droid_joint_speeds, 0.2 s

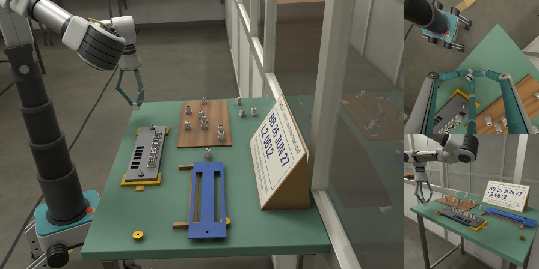R joints 54 54 -89 137 55 -86 95, 359 -159 71, 0 0 -100, 98 -20 0, 12, tips 0 -16 198, 7 4 197, -11 8 199. Torso joints 522. Base. Camera 92 -1478 680, 33 80 -50, 91 -40 -5

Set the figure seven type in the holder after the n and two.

[0.06, 0.48, 0.08, -0.01, 0.17, 0.17, -0.69, 1.00, 0.000, 0.000, 0.000, 0.000, 0.000, 0.000, 0.000, 0.000, 0.000, 0.000, 0.000, 0.000, 0.00]
